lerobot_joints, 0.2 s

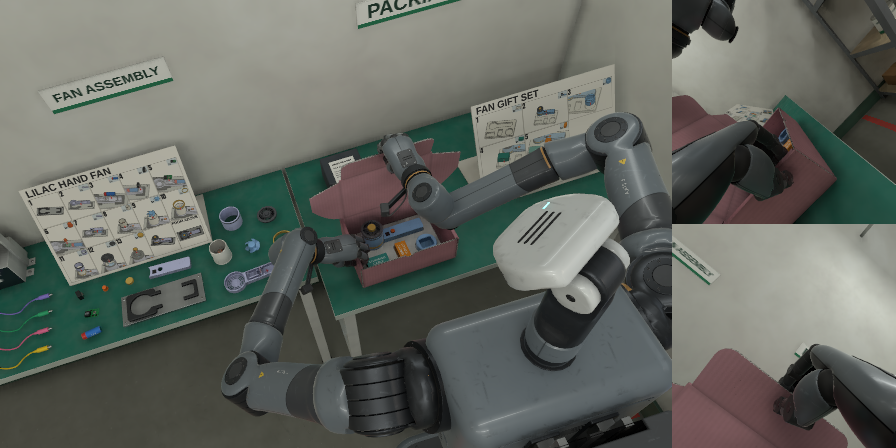R joints 86 42 -105 104 -4 -74 120, 659 21 1087, 69 3 -72, 72 4 69, 0, tips 17 38 123, 24 52 124, 6 52 124, -13 53 121. L joints 26 49 -38 89 105 -55 -83, 546 148 843, 18 -29 -94, 3 96 -29, 4, tips 17 -43 122, 25 -63 124, 6 -63 124, -14 -64 121. Torso joints 722. Base. Camera -144 267 2004, 58 -7 -81, -26 -96 -10
{"right_j1.pos": 85.6, "right_j2.pos": 41.8, "right_j3.pos": -104.5, "right_j4.pos": 104.1, "right_j5.pos": -4.1, "right_j6.pos": -74.3, "right_j7.pos": 120.2, "right_grip.pos": 0, "right_thumb_x.pos": 16.7, "right_thumb_y.pos": 37.8, "right_thumb_z.pos": 122.6, "right_index_x.pos": 23.9, "right_index_y.pos": 52.2, "right_index_z.pos": 124.3, "right_middle_x.pos": 5.6, "right_middle_y.pos": 52.4, "right_middle_z.pos": 124.1, "right_ring_x.pos": -13.1, "right_ring_y.pos": 53.4, "right_ring_z.pos": 121.2, "left_j1.pos": 26.0, "left_j2.pos": 49.1, "left_j3.pos": -37.7, "left_j4.pos": 89.4, "left_j5.pos": 105.4, "left_j6.pos": -54.8, "left_j7.pos": -83.0, "left_grip.pos": 5, "left_thumb_x.pos": 16.8, "left_thumb_y.pos": -42.6, "left_thumb_z.pos": 122.4, "left_index_x.pos": 25.0, "left_index_y.pos": -63.5, "left_index_z.pos": 123.8, "left_middle_x.pos": 5.6, "left_middle_y.pos": -63.5, "left_middle_z.pos": 124.3, "left_ring_x.pos": -14.1, "left_ring_y.pos": -64.3, "left_ring_z.pos": 121.1, "t1.pos": 722.3, "forward.pos": 0.0, "left.pos": 0.0, "turn_left.pos": 0.0}

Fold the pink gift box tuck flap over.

{"right_j1.pos": 83.9, "right_j2.pos": 41.0, "right_j3.pos": -106.1, "right_j4.pos": 103.9, "right_j5.pos": -9.4, "right_j6.pos": -77.2, "right_j7.pos": 122.9, "right_grip.pos": 0, "right_thumb_x.pos": 21.0, "right_thumb_y.pos": 66.1, "right_thumb_z.pos": 109.3, "right_index_x.pos": 22.9, "right_index_y.pos": 35.1, "right_index_z.pos": 116.2, "right_middle_x.pos": 5.6, "right_middle_y.pos": 44.7, "right_middle_z.pos": 120.3, "right_ring_x.pos": -13.1, "right_ring_y.pos": 47.1, "right_ring_z.pos": 118.4, "left_j1.pos": 25.9, "left_j2.pos": 49.1, "left_j3.pos": -37.6, "left_j4.pos": 89.4, "left_j5.pos": 105.6, "left_j6.pos": -54.8, "left_j7.pos": -82.9, "left_grip.pos": 1, "left_thumb_x.pos": 20.9, "left_thumb_y.pos": -68.6, "left_thumb_z.pos": 108.6, "left_index_x.pos": 24.3, "left_index_y.pos": -50.0, "left_index_z.pos": 119.5, "left_middle_x.pos": 5.6, "left_middle_y.pos": -53.8, "left_middle_z.pos": 120.4, "left_ring_x.pos": -14.2, "left_ring_y.pos": -59.2, "left_ring_z.pos": 119.4, "t1.pos": 722.1, "forward.pos": 0.0, "left.pos": 0.0, "turn_left.pos": 0.0}
